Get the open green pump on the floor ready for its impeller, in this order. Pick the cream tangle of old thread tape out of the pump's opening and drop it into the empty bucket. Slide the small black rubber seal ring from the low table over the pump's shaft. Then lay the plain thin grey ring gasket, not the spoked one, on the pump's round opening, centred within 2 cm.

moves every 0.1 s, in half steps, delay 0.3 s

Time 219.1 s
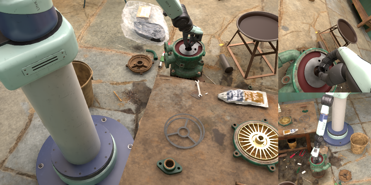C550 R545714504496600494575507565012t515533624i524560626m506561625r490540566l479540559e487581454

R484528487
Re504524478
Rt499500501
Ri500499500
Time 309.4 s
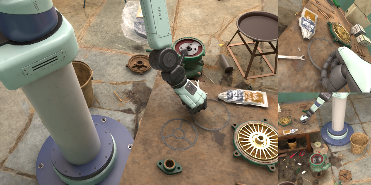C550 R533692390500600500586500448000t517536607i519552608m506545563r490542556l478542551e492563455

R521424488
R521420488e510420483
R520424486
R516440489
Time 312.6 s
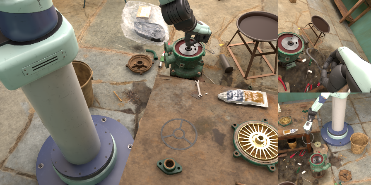C550 R540670453500600499582500558000t517536607i519552608m506545563r490542556l478542551e482537465

R504552621
R503558620
R502562615
R501560604t502506497i501495496r500501500
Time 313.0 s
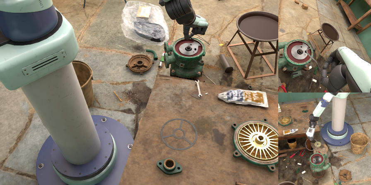C550 R540677473499600500575501566000t517536607i519552608m506545563r490542556l478542551e479542468

R501552589
R501540565
R502526542
R500514522
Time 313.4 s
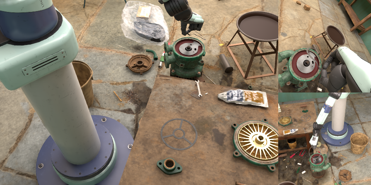C550 R540688493499600500575501566000t517536607i519552608m506545563r490543556l478542551e476551471

hold
hold
Ri500497499
hold
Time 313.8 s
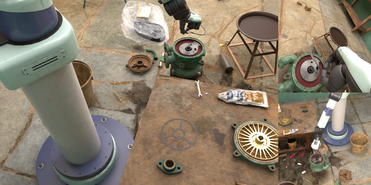C550 R540692500500600500575501566000t518535608i519551606m506545563r490543556l478542551e476558471

hold
R499510498
R497522495e489526505
R493542493e486544505
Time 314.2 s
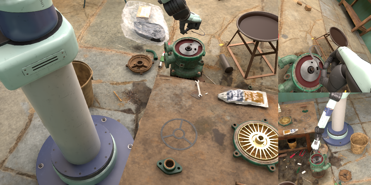C550 R540692500500600500575500566000t518535608i519551607m506545563r490543556l478542551e475558471

R489556491e484558501
R484562487e484562499
R483560485e483560497
R481556484e483554497
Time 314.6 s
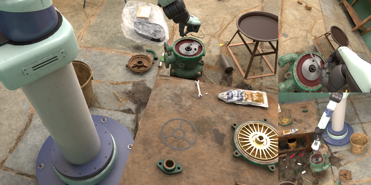C550 R540697499500600500575501566000t518535608i519551607m506545563r490543556l478542551e474562471

R484552484e485550496
R486544487e487544495
R487538492e488538494
R490534492t501507496i500498500e491534494
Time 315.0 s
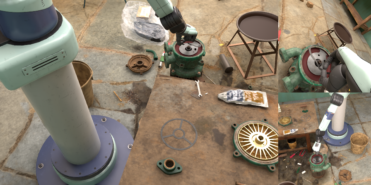C550 R537708496500600500575501566000t518535608i519551607m506545563r490543556l478542551e472572471

R491532494e493530493
R494528495e494528492
R495524496e495524493
R497520495e495520493
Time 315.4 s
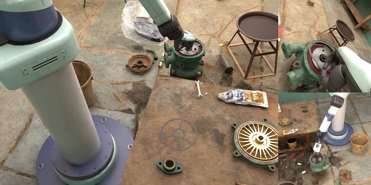C550 R535715495500600500575500566000t518535608i519551607m506545563r490543556l478542551e470579470

R497516495e497516495
R498512497e498510497
Re499506498
hold
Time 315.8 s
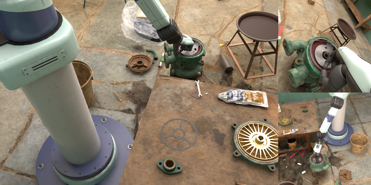C550 R534719494500600500575500566000t518536607i519552608m506545563r490543556l478542551e469584468

Rt501506496i501495497
hold
R498498501
R498490501
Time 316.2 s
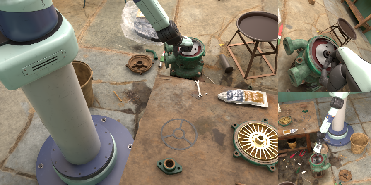C550 R533720494500600500575500566000t518536607i519552609m506545563r490543556l478542551e469585468

R500480500
R500470500
R501464502
R501460502
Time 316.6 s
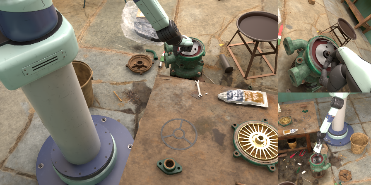C550 R533719494500600500575500566000t518536607i519552608m506545563r490543556l478542551e469585468

R504458502
R505454504
R507452507
R510450508
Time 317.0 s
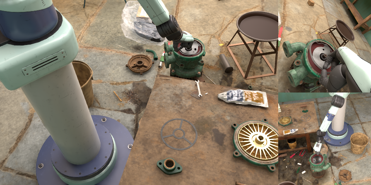C550 R534713494500600500575500566000t518536607i519552608m506545563r490543556l478542551e469579471

R511450509
R512452511
R514456513
R519464516
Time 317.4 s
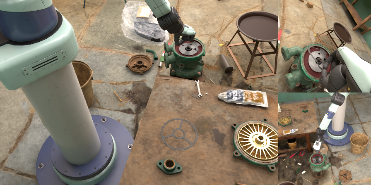C550 R535704495500600500575500566000t518536607i519552608m506545563r490543556l478542551e470570473

R523474518
R526488521
R528496522
R525502522
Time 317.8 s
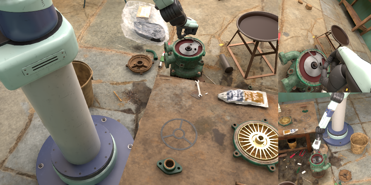C550 R538697497500600500575500566000t518536607i519552608m506545563r490543556l478542551e472562473

R520504518
R512502511
hold
Rt501505497
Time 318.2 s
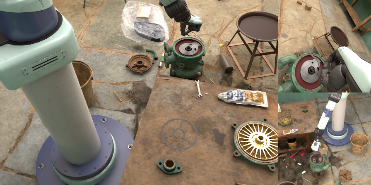C550 R542696501500600500575500566000t518536607i519552608m506545563r490543556l478542551e476562470

hold
hold
R500510500e491514504
R499520498e491524504
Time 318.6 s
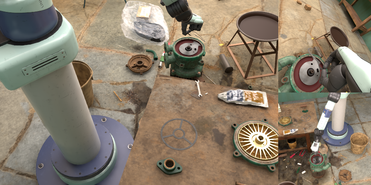C550 R543696502500600500575500566000t518536607i519552608m506545563r490543556l478542551e478562468

R495532496e491534501
R493536493e492536498
R490538492e490538500
R488538489e487536499
